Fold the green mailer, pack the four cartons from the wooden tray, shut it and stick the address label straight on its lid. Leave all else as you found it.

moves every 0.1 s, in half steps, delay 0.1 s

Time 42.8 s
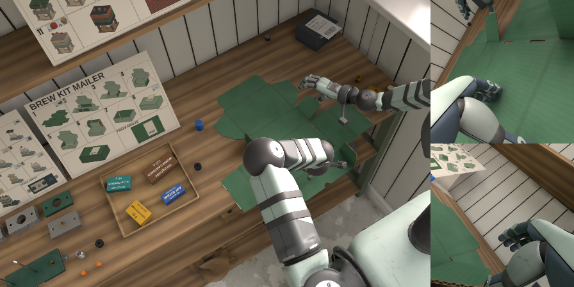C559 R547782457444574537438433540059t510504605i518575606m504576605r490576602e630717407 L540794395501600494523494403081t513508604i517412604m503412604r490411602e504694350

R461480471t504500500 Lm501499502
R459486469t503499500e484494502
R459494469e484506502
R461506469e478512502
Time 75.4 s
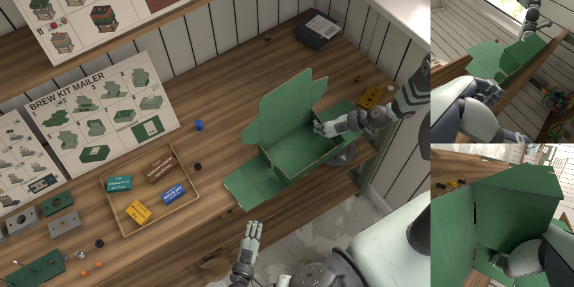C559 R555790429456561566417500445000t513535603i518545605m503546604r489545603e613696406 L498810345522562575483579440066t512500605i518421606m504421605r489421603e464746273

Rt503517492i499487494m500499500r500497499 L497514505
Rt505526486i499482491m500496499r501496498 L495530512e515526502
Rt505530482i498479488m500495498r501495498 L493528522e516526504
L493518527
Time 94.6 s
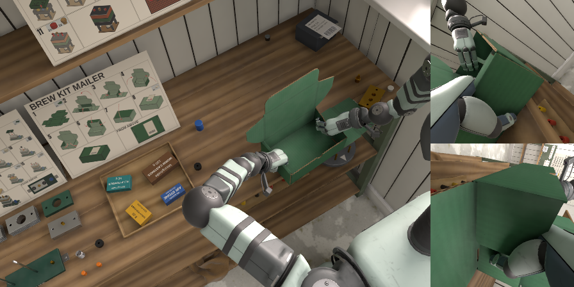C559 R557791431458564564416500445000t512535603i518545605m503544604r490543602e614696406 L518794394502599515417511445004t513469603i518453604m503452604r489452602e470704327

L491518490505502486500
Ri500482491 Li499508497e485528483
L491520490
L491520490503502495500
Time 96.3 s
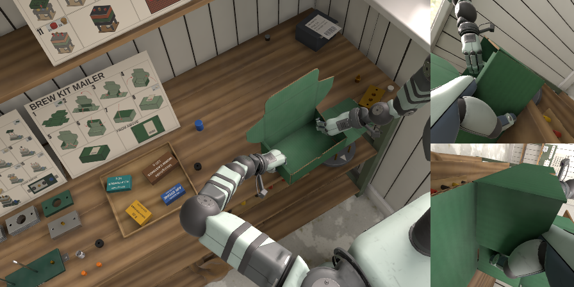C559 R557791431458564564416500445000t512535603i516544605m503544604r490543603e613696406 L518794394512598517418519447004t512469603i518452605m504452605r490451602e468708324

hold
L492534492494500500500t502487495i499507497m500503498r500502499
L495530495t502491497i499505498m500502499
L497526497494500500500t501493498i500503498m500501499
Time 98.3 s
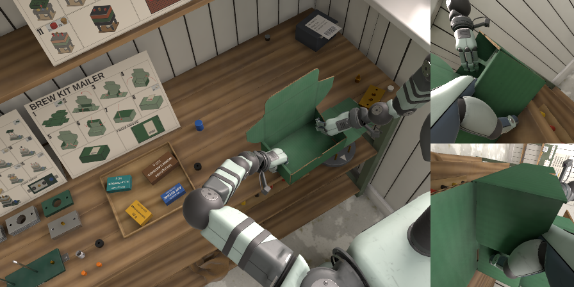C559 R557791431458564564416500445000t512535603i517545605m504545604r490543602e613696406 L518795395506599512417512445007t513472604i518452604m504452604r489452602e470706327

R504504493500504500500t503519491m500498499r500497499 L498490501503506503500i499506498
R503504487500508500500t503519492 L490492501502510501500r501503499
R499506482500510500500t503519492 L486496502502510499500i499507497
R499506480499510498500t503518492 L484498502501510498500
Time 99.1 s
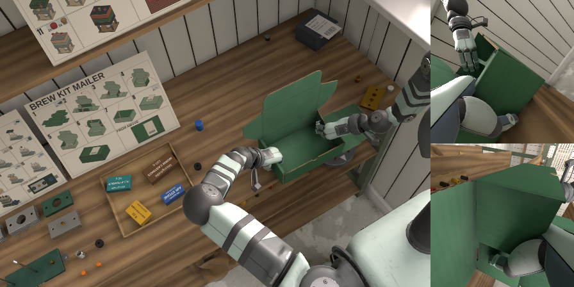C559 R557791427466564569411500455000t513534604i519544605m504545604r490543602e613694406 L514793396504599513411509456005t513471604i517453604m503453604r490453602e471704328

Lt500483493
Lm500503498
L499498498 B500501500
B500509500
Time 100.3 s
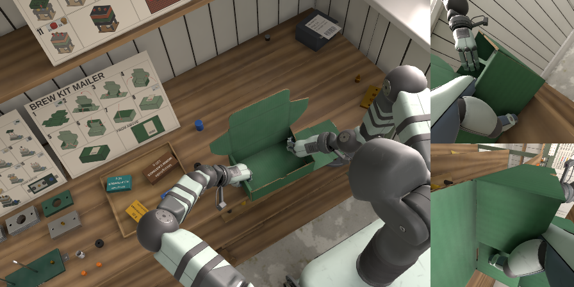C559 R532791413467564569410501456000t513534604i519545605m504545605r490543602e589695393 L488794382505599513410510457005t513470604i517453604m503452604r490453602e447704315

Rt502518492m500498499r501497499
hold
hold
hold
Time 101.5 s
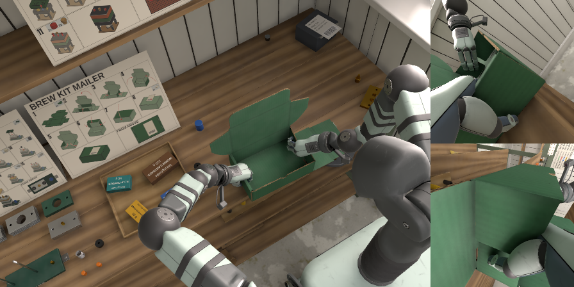C559 R533791413466564569410500456001t514532604i519546606m504545605r490544603e589694392 L490794382504599512410509457008t513472604i518452605m503452605r490452603e447704314

Rt500499500r500501500 L501492498t500498500i500501500m500500499r500501500
Rt500495500i501505500m500505500r500505500 L502458499502500501500t500501500i500497500m500497500r500497500
R501492496t499497500i500502500m500502500r500503500 L506422500503500505500i500498500
R507456488t499494500i500505500m500505500r500507500 L510410499502500508500t500505499i500494500m500494501r500493500
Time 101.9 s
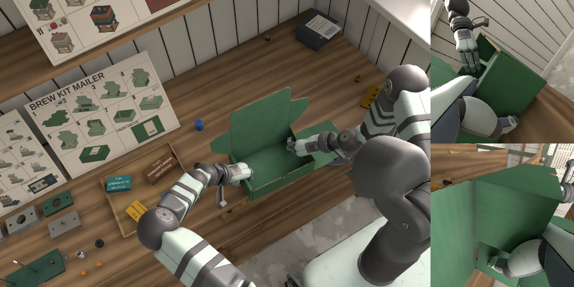C559 R533790413466564569410500456005t513531604i519548605m504548605r490546603e589694392 L490790382504599513410509457010t513474604i518452605m503451603r490451602e447701313

R516422481t500498500i499502500m500502500 L518416504502500508500t500501500i500498501m500498501r500496500
R526426483491500504500t500495500i499505500m499505500r500507499 L539444517500500506500t500504500i500495501m500495501r500494500
R534450487481498507500t500498500i499502500m499502500r500503499 L563476527493500506500t500502500
R540472494474498511500t500495500i499505500m499505501r500505500 L569504534490500503500t500505500i500493500m500494500r500494500e547512554
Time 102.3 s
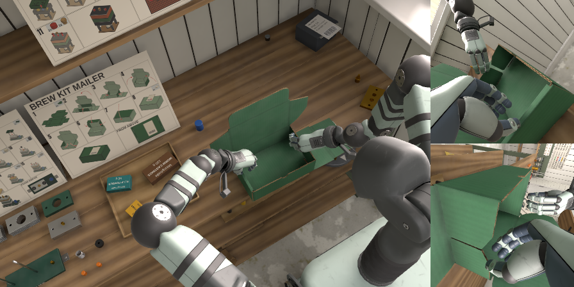C559 R536778410466566567410498456014t513526604i519552605m504552605r490553603e593682389 L494773384498599514410504457017t513477604i518447605m503446605r490445602e450688313

R543484497469498514500t500498500i499502500m500503501r500502500 L560526532490500501500t500501500i500498500m500499500r500499500
R545488497467498515500t500495500i500505500m500505500r500505500 L534556518489500499500t500503500i500496500m500496500r500497500
R544488493466498513500t500498500i500502500m500502500r500502500 L512578505491500496500m500498500r500499500
R543488491468498512500t500495500i500505500m500505500r500505500 L499584498491500496500t500505500i500494500m500494500r500495500
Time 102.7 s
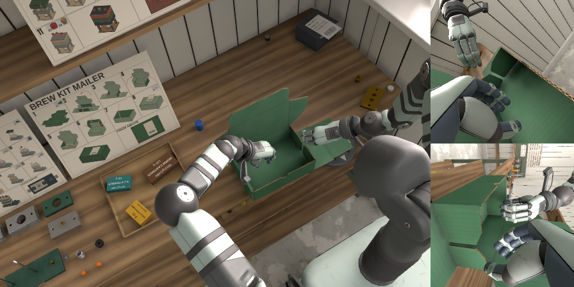C559 R545774409458575550412479458022t513522604i518556605m503557605r490557602e605679387 L506779391497600506410500457025t513480604i518442605m503442605r490441602e459693324

R542488493468498512500t500498500i500502500m500502500r500502500 L497576497493500496500t500508500i500492500m500493500r500493500
R544490495466498513500t500495500i500504500m500505500r500504500 L499556496t500510500i500490500m500490500r500490500
R546494494469498514500t500498500i500502500m500502500r500501500 L499534496t500511500i500489500m500489500r500489500
R555510488472504518500t500495500i500505500m500505500r500505500 L498522494t500513500i500485500m500487500r500489500
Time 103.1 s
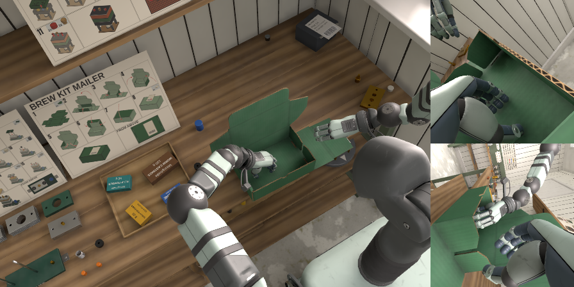C559 R554771407450581529415460464030t513518604i518560605m503561605r490561602e615682387 L507795391501600501410501457039t513487604i518436605m503434605r490434602e462705328

R562526484474510519500t500498500i500502500m500502500r500502500 Lt500516500i500481500m500487500r500491500
R568538482478516520500t500495500i500504500m500504500r500505500 Lt500518500i500479499m501489500
R571546479481518522500t500498500i500501500m500501500r500502500 Lt500518499i500482498m500497500
R571548477479520522500t500495500i500504500m500504500r500505500e592588455 Lt500517498i500497499m500502500
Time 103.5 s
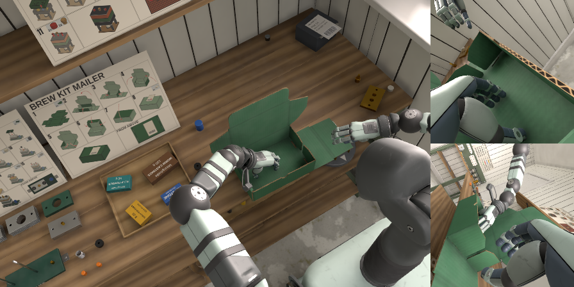C559 R568776404439578517421443480037t512515604i518564605m503565605r490564602e630695385 L508795391501600501410501457060t513493605i518420605m503419605r490422603e463705329

R566546475480520520500t500499500i500502500m500501500r500501500e590588441 L485522490t500516498i500505501e496514499
R554536478486516516500t500496500i500505500m500505500r500504500e568572443 L485520490498498499500t500513497i500507501m500504501e493520498
R543528484487512514500t500493500i500507500m500507500r500506500e544560453 L487518491t500493502i500506502m500505502
R541526489488512511500t500490500i500510500m500510500r500510500e522550472 L490518492t501479502i500510502m500509502
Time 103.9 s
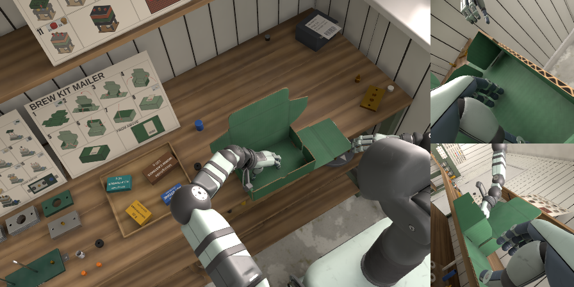C559 R582786398430570516429429500044t512511604i518568605m503568605r490568602e647713374 L508795391501600502410502457080t512509603i518417604m503415604r490421603e462706328

R537528490490510509500t500499500i500501500m500501500r500501500e500550492 Lt501470501i500514501m500511501
R523532492494508508500t500498500i500501500m500501500r500501500e485554504 Li499513501m500512501
R511538495496506507500t500497500i500502500m500503500r500503500e485558498 Lt501475500
R507540496496506507500t500495500i500505500m500505500r500506500e499558480 Lt501481499i500510500m500506500
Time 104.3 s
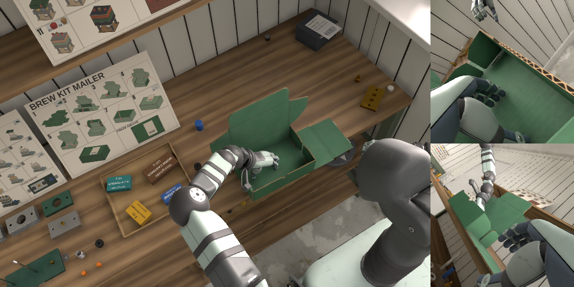C559 R590792397426566516435425510055t512505604i518573605m503573605r490573602e649724371 L507795391501600501410501456063t513498605i518423606m504422605r490421603e462706328

R507544496495506505500e505558470 Lt500491500i500505500m500502500
R504552499499504504500e496568468 Lt500495500i500503500m500501500
R495562505501504504500i500501500e485580465 Lt500499500i500501500m500498500
R493560506501506502500e481576466 Lt500500501
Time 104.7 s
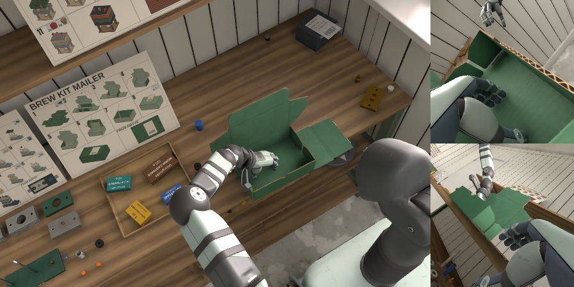C559 R591802396424562517439422514065t512501604i518578605m503578605r490579602e648738366 L507795391500600501410501457057t513495605i518424605m504425605r490421603e462706328

R496534501e486544479 Lt500501500i500499500
Re496514493 Lt500501500
R498500501 Lt500502500m500498501
Li500498500
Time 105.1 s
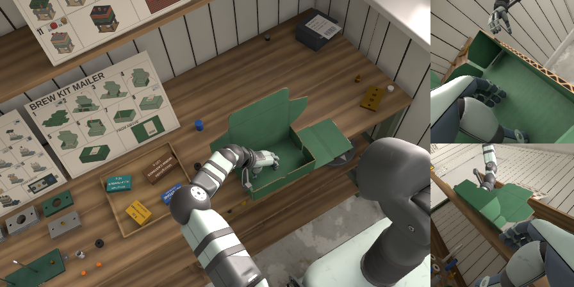C559 R591810397423561519440421515065t512501604i518578605m503578605r490579602e645748361 L507795391500600501410501457059t513496605i518425605m504424605r490421603e462706328

hold
Lt500503500i500497500
hold
R498496499
hold
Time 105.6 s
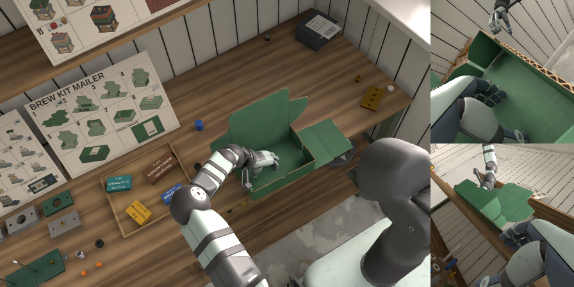C559 R591810397424562519440421515065t512501604i518578605m503578605r490579602e645748361 L507795391501600501410501457059t513496605i518425605m504424605r490421603e462706328

hold
R496500501
R489516513500498500500e485528491
R482532527e468556481
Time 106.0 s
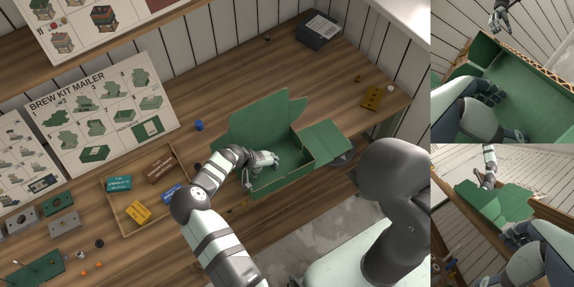C559 R591810397424562519440421515065t512501604i518578605m503578605r490579602e645748361 L507795391501600501410501457059t513496605i518425605m504424605r490421603e462706328

R480532528498498501500e466552482
R477520525e475532490
R477508525e486512502
R478500526e492500508
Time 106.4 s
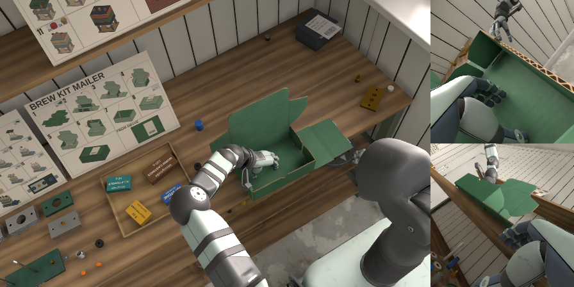C559 R586816403423561517441421514065t512501604i518578605m503578605r490579602e639758358 L507795391501600501410501457059t513496605i518425605m504424605r490421603e462706328

R476498527e492498510
R477494525
R488484516499498498500
R498474509500494494500
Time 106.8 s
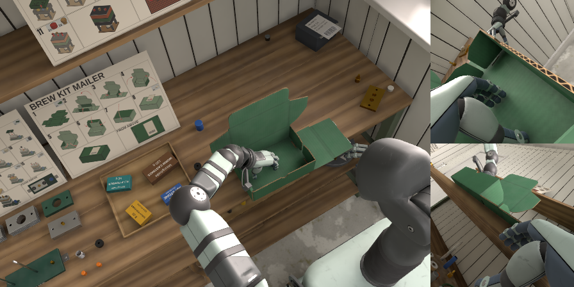C559 R581816408423561518441421514065t512501604i518578605m503578605r490579602e637758360 L507795391501600501410501457059t513496605i518425605m504424605r490421603e462706328

R501468504500492494500
R501468502498494494500
R501468502498494494500
R499464502500490494500i500499500r500499500
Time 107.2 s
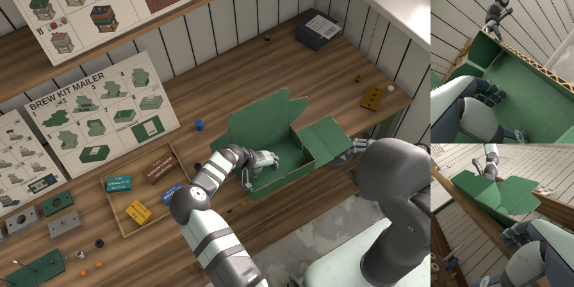C559 R582810410425564514437423512065t512501604i518578605m503578605r490579602e642748365 L507795391501600501410501457059t513496605i518425605m504424605r490421603e462706328

R497454505501482489500
R496446507504476484500t500501500m500499500
R494442508506472482500i500499500r500499500
R489440507508470481500t500502500m500499500
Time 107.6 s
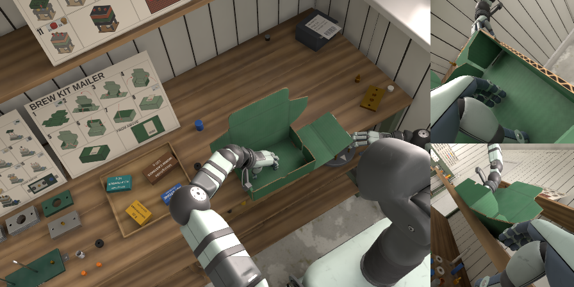C559 R582801411429570506430429503065t512501604i518578605m503578605r490578602e646735370 L507795391501600501410501457059t513496605i518425605m504424605r490421603e462706328

R487442507509470481500i500499500m500499500r500499500
R484446508509470481500
R479448508511472480500i500499500r500499500
R475448509513472480500i500499500r500499500
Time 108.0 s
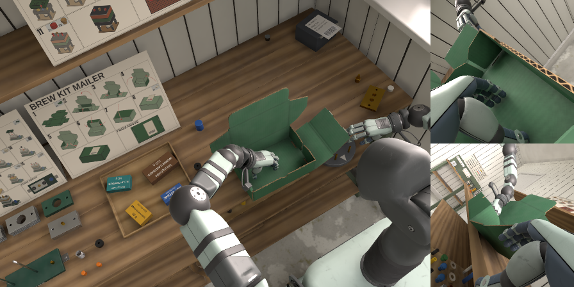C559 R580789412439579496423440481061t512502604i518577605m503575605r490578602e648719373 L507795391501600501410501457059t513496605i518425605m504424605r490421603e462706328

R471450508513472480500
R467452507513474480500e474460526
R462454506514484482500
R453456504513494486500
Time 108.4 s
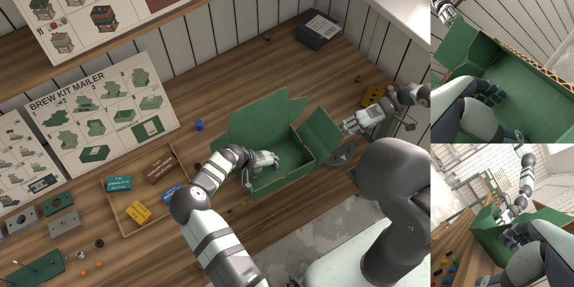C559 R575779413452588493421454460061t512502604i518576605m503575605r490577602e645709377 L507795391501600501410501457059t513496605i518425605m504424605r490421603e462706328

R447462502511498487500m500501499
R442466501512500489500
R440470499512500489500
R439474497508500492500
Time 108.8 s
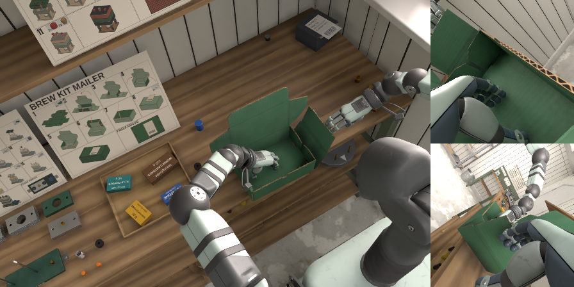C559 R564771414461592501418466453061t512502604i518576605m503575605r490577602e641703379 L507795391501600501410501457059t513496605i518424605m504424605r490421603e462705328

R440480493505500495500
R443486486
R449488480m500502501
R458492474499500502500
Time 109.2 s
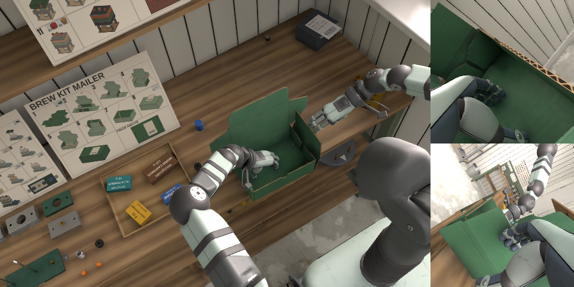C559 R552766413466594505417472452061t512502604i518576605m503575605r490577602e636700383 L507795391500600501410501457060t513496605i518424605m504424605r490421603e462705328

R460500473501500502500m500502501
R459514478i500501500m500502500
R460524480501500496500
R462530481502502493500m500500499e471510516
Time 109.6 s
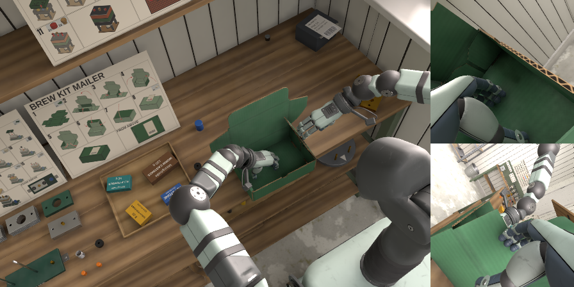C559 R543767407465593505417471452061t512502604i518575605m503577606r490577602e632700385 L507795391500600501410501457060t513496605i518424605m504424605r490421603e462705328

R466536482507504488500m500499500e473508515
R471538485509504481500t500501500i500500499
R476542488511504479500t500503500i500500499r500499500
R480546489511506479500t501509500i500497500m500498500r500497500
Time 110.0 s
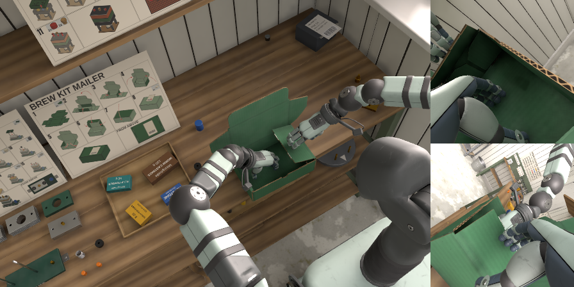C559 R536774404474596509414481452061t512502604i518575605m503577605r490577602e625700388 L507795391500600501410501457060t513496605i518424605m504424605r490421603e462705328

R490542494507504486500t501519499i500491500m500494499
R498538499t500501500i500497501m500499500r499500500
R502532501t500499500i500497500m500497500r500497500
R502526501t500503500i500498500r500495500
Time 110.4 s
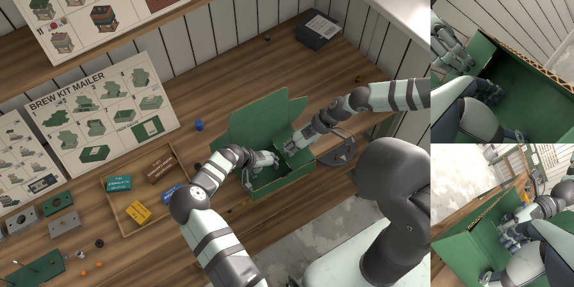C559 R534783403484598515411493454050t512510604i517571605m503573605r490574602e619701391 L507795391500600501410501457060t513496605i518423605m504424605r490421603e462705329

R505524503t501509500i500495500m500497500r500492500
R507522504
R506512509499500502500t500507500i500496500m500498500r500496500
R503502512497500505500t500506500i500496500m500497500r500496500
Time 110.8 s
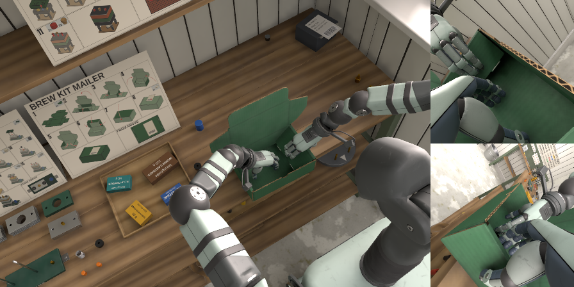C559 R535788403484598515412493454044t513513604i517568605m503571605r490568602e618703391 L507795391500600501410501457060t513496605i518423605m504424605r490421603e462705328

R501498510499500504500i500495500m500497500
Ri500493500m500497500r500497500
Rt499504499i500492499m500497499r500497500
Rm500497500
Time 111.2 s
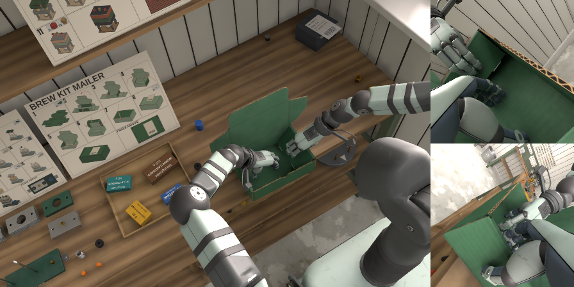C559 R536788405481597514412490454039t513517605i518568605m503568605r490564602e619704391 L507795391500600501410501457060t513496605i518423605m504424605r490421603e462705328

Rt499505499i500493499r500498500
Rt499505499i500493499m500498500r500498500
Rt499507499i499492500m500498500
Rt499508499
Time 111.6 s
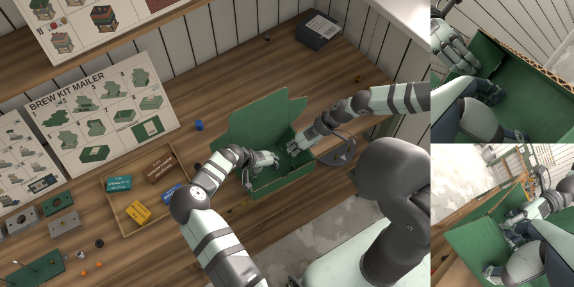C559 R536788405481597514412490454035t513518604i518565605m503565605r490561602e619704391 L507795391500600501410501457060t513496605i518423605m504424605r490421603e462705328

Rt499509498i499491499m500498500r500499500
Rt499511498i500490499m500497500r500498500
Rt500512497i500490498m500497499
Rt500513497i500490498m500497499r500498500
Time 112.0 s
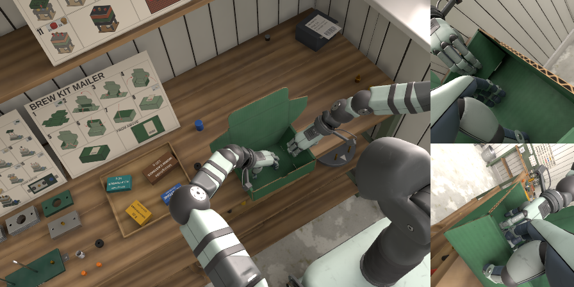C559 R536788405481597514412490454030t513520604i517562605m504563605r490560602e619704391 L507795391500600501410501457060t513496605i518423605m504424605r490421603e462705328

Rt500515496i500490497m500497499r500498500
Rt500516496i500491498m500497500r500498500
Rt500517495i500491498
Rt500518495m500498500r500499500
